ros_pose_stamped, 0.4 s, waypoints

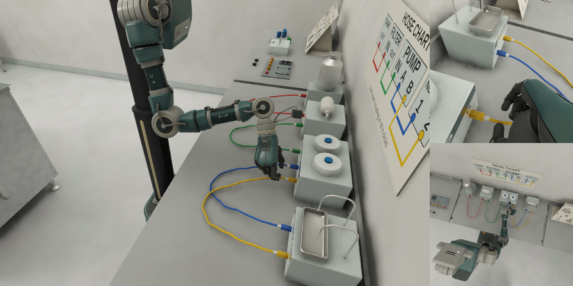R 553 -267 73, 42 14 -90, -7 -98 -18, 11, tips 17 28 107, 18 66 108, 6 43 75, -10 40 66, -21 39 59. Base. Camera 544 -885 687, -25 73 -64, 95 32 -2
pose: {position: {x: 0.5528, y: -0.2669, z: 0.0727}, orientation: {x: -0.972, y: 0.053, z: -0.213, w: 0.082}}
gripper: {position: 0.0113}
thumb: {thumb_x: 0.0175, thumb_y: 0.0284, thumb_z: 0.1067}
index: {index_x: 0.0177, index_y: 0.0660, index_z: 0.1080}
middle: {middle_x: 0.0061, middle_y: 0.0434, middle_z: 0.0746}
ring: {ring_x: -0.0098, ring_y: 0.0400, ring_z: 0.0658}
little: {little_x: -0.0214, little_y: 0.0387, little_z: 0.0592}
base: {forward: 0.0000, left: 0.0000, turn_left: 0.000}

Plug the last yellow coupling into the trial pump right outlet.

pose: {position: {x: 0.4890, y: -0.2676, z: 0.1299}, orientation: {x: -0.972, y: 0.053, z: -0.212, w: 0.081}}
gripper: {position: 0.0111}
thumb: {thumb_x: 0.0174, thumb_y: 0.0286, thumb_z: 0.1067}
index: {index_x: 0.0176, index_y: 0.0664, index_z: 0.1077}
middle: {middle_x: 0.0060, middle_y: 0.0435, middle_z: 0.0741}
ring: {ring_x: -0.0098, ring_y: 0.0399, ring_z: 0.0658}
little: {little_x: -0.0211, little_y: 0.0387, little_z: 0.0592}
base: {forward: 0.0001, left: 0.0001, turn_left: 0.000}
